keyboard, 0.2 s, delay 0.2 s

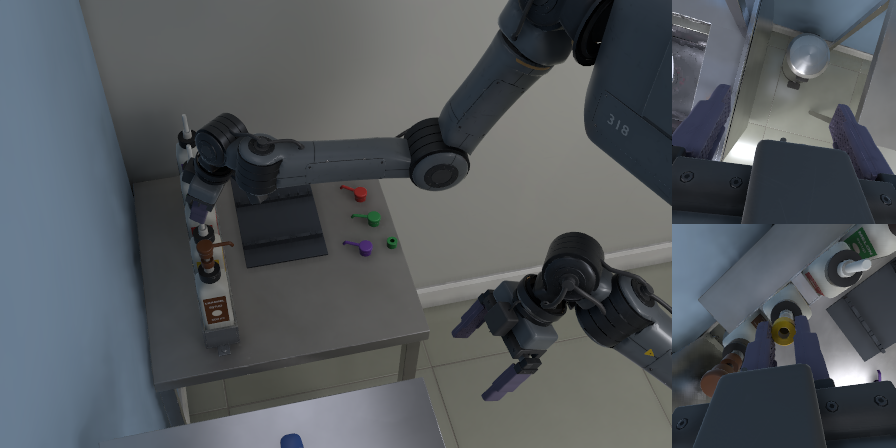R -239 1203 995, -28 96 9, 29 0 96, 22. L 202 1059 603, -47 87 -16, -31 0 95, 94. Base. Camera 2243, 0 78 62, 100 0 0

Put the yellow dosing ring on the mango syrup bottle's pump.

R> f15 x22
